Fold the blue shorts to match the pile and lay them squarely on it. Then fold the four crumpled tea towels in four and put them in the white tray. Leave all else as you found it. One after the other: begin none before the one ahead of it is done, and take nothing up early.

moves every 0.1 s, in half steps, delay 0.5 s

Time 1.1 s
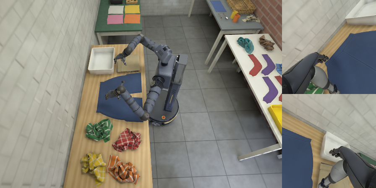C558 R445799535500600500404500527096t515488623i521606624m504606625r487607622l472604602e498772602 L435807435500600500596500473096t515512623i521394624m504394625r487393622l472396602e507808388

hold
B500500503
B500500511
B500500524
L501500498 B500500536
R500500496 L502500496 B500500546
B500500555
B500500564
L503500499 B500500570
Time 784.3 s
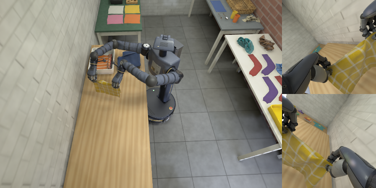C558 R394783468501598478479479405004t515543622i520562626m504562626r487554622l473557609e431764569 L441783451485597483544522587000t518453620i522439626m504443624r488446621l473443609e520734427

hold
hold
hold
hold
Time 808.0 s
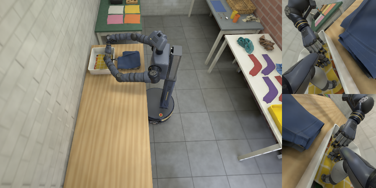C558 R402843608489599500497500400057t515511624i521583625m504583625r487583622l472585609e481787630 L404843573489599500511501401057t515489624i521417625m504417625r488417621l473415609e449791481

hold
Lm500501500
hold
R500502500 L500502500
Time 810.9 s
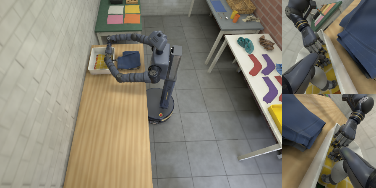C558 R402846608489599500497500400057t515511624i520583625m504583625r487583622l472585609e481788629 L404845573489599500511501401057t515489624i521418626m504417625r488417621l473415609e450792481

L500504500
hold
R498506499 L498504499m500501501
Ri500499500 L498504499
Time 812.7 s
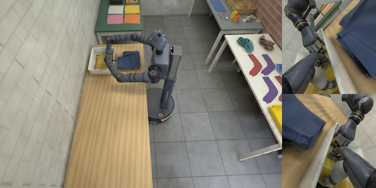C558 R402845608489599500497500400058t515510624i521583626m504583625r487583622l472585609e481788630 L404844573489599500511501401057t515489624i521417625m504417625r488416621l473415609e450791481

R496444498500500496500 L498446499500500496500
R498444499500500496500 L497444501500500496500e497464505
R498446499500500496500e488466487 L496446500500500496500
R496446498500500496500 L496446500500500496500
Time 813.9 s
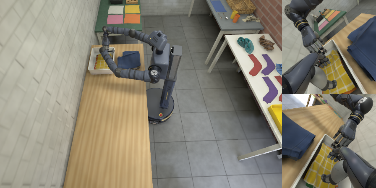C558 R401813608496600500497500400057t515511624i521582626m504583625r487583622l472585609e476771624 L402812573496600499511500401058t515490624i521417625m504417625r488416621l473415609e448775484

L498500499
hold
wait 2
R511500510498500499500t500505500i500495500m500495500r501495500l500495500
R522500522 L500500500
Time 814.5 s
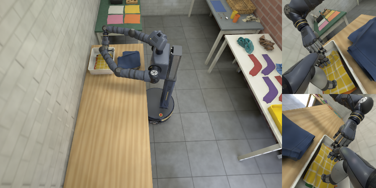C558 R400812608497600500497500400057t515511624i521582626m504583625r487583622l472585609e476771624 L402812573496600499511500401058t515490624i521417625m504417625r488416621l473415609e448774485

R534500535494502499500t500505500i500495500m500495500r500495500l500495500
R543502544491502500500t500504500i500495500m500495500r500495500l500495500
R548506546491502500500t500504500i500495500m500495500r500495500l500495500
R548508546492500498500t500504500i500494500m500495500r500495500l500495500e547510548
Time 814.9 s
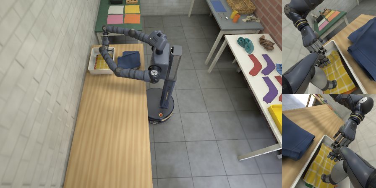C558 R401812609497600500497499400055t515512624i521582626m504582625r487583622l472584609e476771625 L402812573496600499511500401058t515490624i521417625m504417625r488416621l473415609e448774485

R547508544492500498500t500504500i500494500m500495500r500495500l500495500
R548510542492502498500t500504500i500494500m500495500r500495500l500495500
R551512541490502497500t500504500i500494500m500495500r500495500l500495500
R553514542490502497500t500504500i500494500m500495500r500495500l500495500
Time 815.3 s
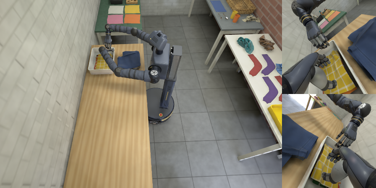C558 R411813619497600494495494400041t515518624i521574626m504574625r488575622l472576609e485775636 L402812573496600499511500401058t515490624i521417625m504417625r488416621l473415609e448774485

R554516540492500498500t500504500i500494500m500495500r500495500l500495500
R554516536492500498500t500505500i500494500m500495500r500495500l500495500
R555516534489500499500t500505500i500494500m500495500r500495500l501494500
R556518532489500499500t500505500i500494500m500495500r500495500l501494500
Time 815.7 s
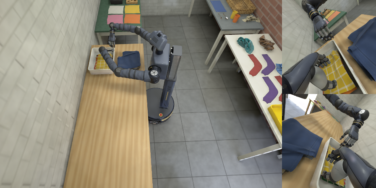C558 R420815626498599488495488401032t515522624i521567626m504569625r488570622l472571609e495777645 L402812573496600499511500401058t515490624i521417625m504417625r488416621l473415609e448775485

R554520531489500499500t500505500i500494500m500495500r500495500l500494500e551504523
R555522529488500501500t500505500i500494500m500495500r500495500l500495500
R556524528490500502500t500505500i500494500m500495500r500495500l500495500
R554528527491498500500t499505500m500495500r500494500l500494500
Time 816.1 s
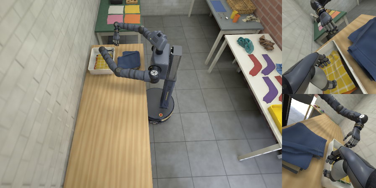C558 R433819635499598481494481402018t515528624i521559626m504562625r488563622l472563609e506780652 L402812573496600499511500401058t515490624i521417625m504417625r488416621l473415609e448775485

R552532526489498499500t499505500i500497499m500495500r500494500
R548532524489498499500t500505500m500495500r500495500 L500500500
R530520515t500505500
Rt500506500
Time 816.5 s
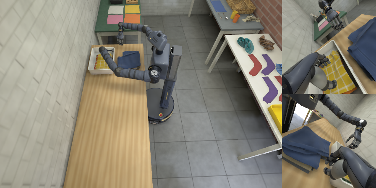C558 R443823641498597474494474404008t516533625i521553626m504557625r488558622l472558609e517782657 L402812573496600499511500401058t515490624i521417625m504417625r488416621l473415609e448775485

R501500498500500500500t500504498i500498499m500499499
Rt501513495i499493497m500496498
Rt503522490i498487495m500494497
R504504502t502512496i499493498m500497499
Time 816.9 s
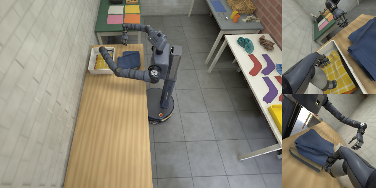C558 R453829645499595468495468405000t515538625i521551625m504551626r488551622l472553609e524784659 L402812573496600499511500401058t515490624i521417625m504417625r488416621l473415609e448775485

R517520506496500500500t501502499i500497499m501500500
R530540508488500501500t501500500i501497499m501500500
R531556504488500501500
R523562498491500500500i500498499
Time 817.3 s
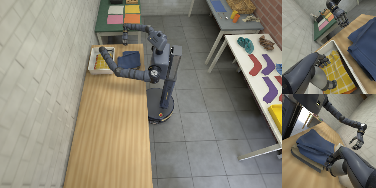C558 R453829645498595468495468405000t514544623i520551626m504549624r488551622l472553609e524784659 L402812573496600499511500401058t515490624i521417625m504417625r488416621l473415609e448775485

R515562492493500501500
R510560485495500502500
R506550483496500500500
R502536487e491510496
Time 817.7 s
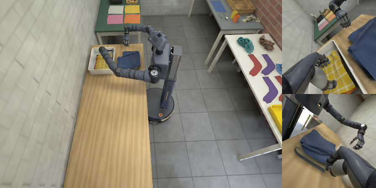C558 R458838646498592462495462408000t514541624i522551626m504549625r488551622l472553609e527787660 L402812573496600499511500401058t515490624i521417625m504417625r488416621l473415609e448775485

R501518494
hold
hold
hold
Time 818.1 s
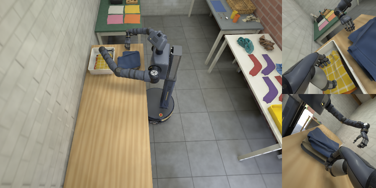C558 R460850643498591458495458409000t514541624i522551625m504549625r488551622l472553609e527792659 L402812573496600499511500401058t515490624i521417625m504417625r488416621l473415609e448775485

R499500497t501503499
R499500493
R501500489
R502500487
R503502486i499497499
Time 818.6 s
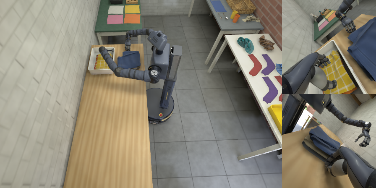C558 R460851643498591458495458409000t514541624i522551625m504549625r488551622l472553609e526792658 L402812573496600499511500401058t515490624i521417625m504417625r488416621l473415609e448775485

R502502483
R501502485
R499500484
R501500485
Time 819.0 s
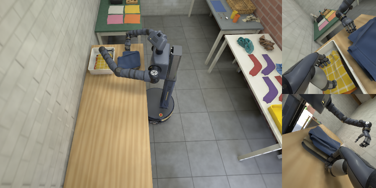C558 R460851641498591458495458409000t515541624i522551625m504547624r488551622l472553609e527792659 L402812573496600499511500401058t515490624i521417625m504417625r488416621l473415609e448774485

R501502485
R501502485
R499502484
R501502485i500499500
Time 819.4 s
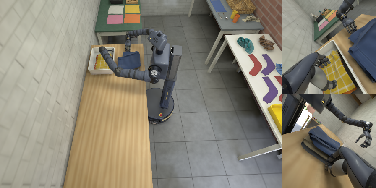C558 R460851639498591458495458409000t515541624i521550625m504547624r488551622l472553609e528791659 L402812573496600499511500401058t515490624i521417625m504417625r488416621l473415609e448775485

hold
Rt500503499
hold
hold
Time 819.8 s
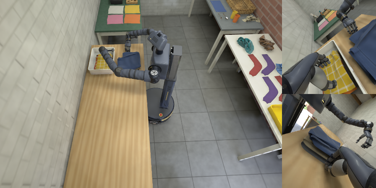C558 R460851636498591458495458409000t515540624i521550625m504548624r488551622l472553609e529791659 L402812573496600499511500401058t515490624i521417625m504417625r488416621l473415609e448774485

R500500491
R499500488
R498502486
R499502484
R499502484
R500500487
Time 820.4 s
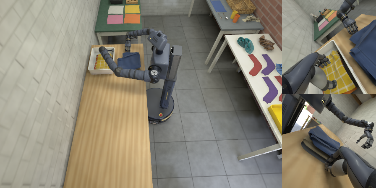C558 R460851636498591458495458409000t514540624i521550625m504548624r488551622l472553609e529791659 L402812573496600499511500401058t515490624i521417625m504417625r488416621l473415609e448774485

hold
hold
Ri501500500
hold
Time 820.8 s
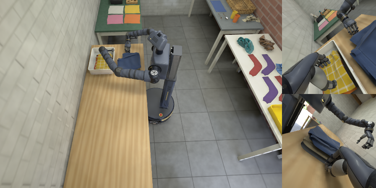C558 R460851633498591458495458409000t514540624i521550625m504548624r488551622l472553609e529791659 L402812573496600499511500401058t515490624i521417625m504417625r488416621l473415609e448774485

hold
R501498507t500503499
R499494520i500501500
R499482533503504499500
R499470538505508498500t500502499m500501500
R502458532507510499500t500493501i500507502m499509502r499509501l499508502
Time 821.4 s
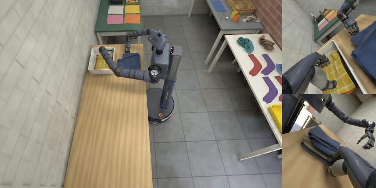C558 R460851632498591458495458409000t514540624i522549625m504548624r488551622l472553609e530791659 L402812573496600499511500401058t515490624i521417625m504417625r488416621l473415609e448774485

R502450523509512500500t500478501i502524502m499525503r499522501l498521502
R503446517510514498500t500468501i500529501m500534501r500532500l500530500
R502444510508514497500t500491501i499508500m500507500r500510500l501505499
R502442505507512499500t500503499i498497498m501496498r501497498l502498498
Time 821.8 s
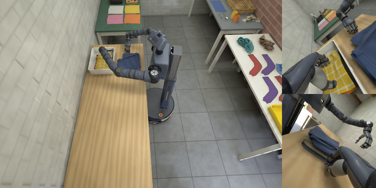C558 R460848638497591460493460409000t515541624i522551626m504549625r488551622l472553609e530790660 L402812573496600499511500401058t515490624i521417625m504417625r488416621l473415609e448774485

R501444503510512498500t500502499i499500498m500498498r501498499l501501498
R499442502510514498500t501489499i499514498m500514499r501511499l500516499
R496442498508516497500t500478500i500523499m500519500r500518501l500519499
R494442495509516496500t500474500i500526500m500522501r500524500l500519496
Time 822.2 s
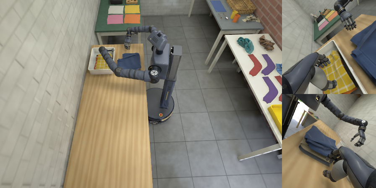C558 R460837642495594466483466408046t514516625i522576627m504577627r487578623l471577611e536784662 L402812573496600499511500401058t515490624i521417625m504417625r488416621l473415609e448774485

R492444494511516496500t500476499i500523499m500524500r500522500l501515495
R488444492510514498500t500484498m500519499r500516499l501512495
R487444491508514497500r500509499l500507497
R486446488509514496500r500505499l500505497
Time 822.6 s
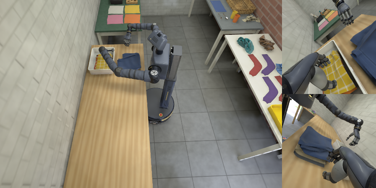C558 R460823643493596474472473408063t515508625i521587626m504585626r488585622l472588609e542779663 L402812573496600499511500401058t515490624i521417625m504417625r488416621l473415609e448774485

R485448486509514496500
R487458485506512496500
R492470489504508500500
R496486494
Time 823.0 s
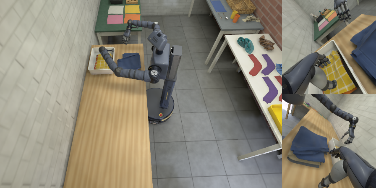C558 R457811642493598482461481410096t515488623i521605624m504606625r488605622l472602604e544776663 L402812573496600499511500401058t515490624i521417625m504417625r488416621l473415609e448774485

R499494497500502500500
hold
R500500500
L501498498t500504500i500496500m500496500r500496500l500496500
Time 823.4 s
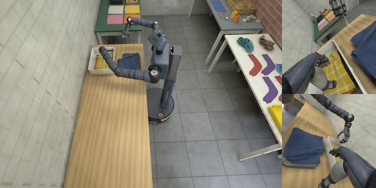C558 R455803639493599487454486412096t515488623i521605624m504607625r488607621l473602603e542775663 L402812573496600499511500401058t515490624i521417625m504417625r488416621l473415609e448774485

L504492491501494498500t500512500i500487500m500487500r500487500l500492498
L510482480504486497500t500519500i500483501m500480500r500481500l500487495
L516472468504478497500t500519499i500482499m501481500r500481500l500489495
L521466459504472497500
L524466452506470496500
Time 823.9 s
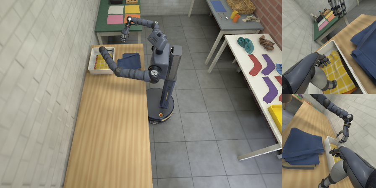C558 R455803639494599487454486413096t515488623i521605624m504607625r488607621l473602603e542775663 L402812573496600499511500401058t515490624i521417625m504417625r488416621l473414609e448774485

L526470448506470496500m500499500l499494497
L530472444504470497500l499494497
L535474439501470498500
L536478437498472499500
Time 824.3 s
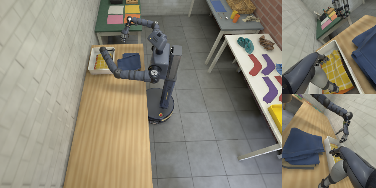C558 R455803639494599487454486413096t515488623i521605624m504607625r488607621l473602603e542775663 L405806567498600501526502403096t515511623i521396625m504395625r488394622l473402606e447772474

L536478437500474500500e514474436
Re502494501 L537480436500474500500
L538482436500474500500
L538484436499476497500
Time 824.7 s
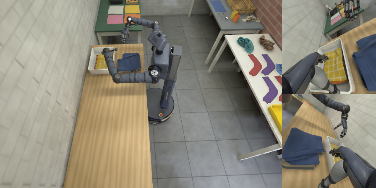C558 R455803639494599487454485413096t515488623i521605624m504607625r488607621l473602603e542775663 L410801557498600504544504411096t515512623i521395624m504394625r488393622l472397603e448769457

L538486436499476497500
L538488436500476500500
L538490436500478500500
L539492435498478499500
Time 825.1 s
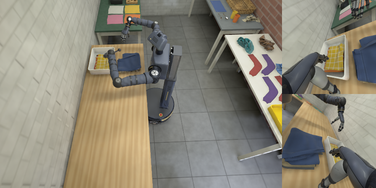C558 R455803639494599487454485413096t515488623i521605624m504607625r488607621l473602603e542774663 L419796542496600504563505423096t515512623i521395624m504394625r488393622l472395602e451764443

L537494436498478499500
L530498448500484500500
L522498464500490500500
L512500481499494497500
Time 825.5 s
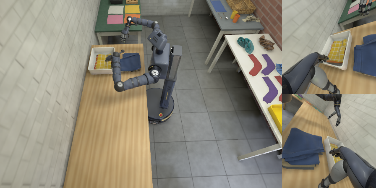C558 R455803639494599487454485413096t515488623i521605624m504607625r488607621l473602603e542774663 L427794530496600504575506434096t515512623i521395624m504394625r488393622l472395602e457763431

hold
hold
hold
hold
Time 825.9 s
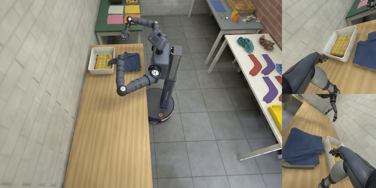C558 R455803639494599487454486413096t515488623i521605624m504607625r488607621l473602603e542774663 L434793517495600504584506445096t515512623i521395624m504394625r488393622l472395602e462762422

hold
hold
hold
hold
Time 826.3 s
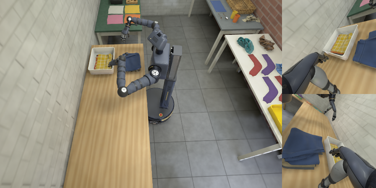C558 R455803639494599487454486413096t515488623i521605624m504607625r488607621l473602603e542774663 L435793516496600503584505446096t515512623i521395624m504394625r488393622l472395602e463762422

hold
hold
hold
hold
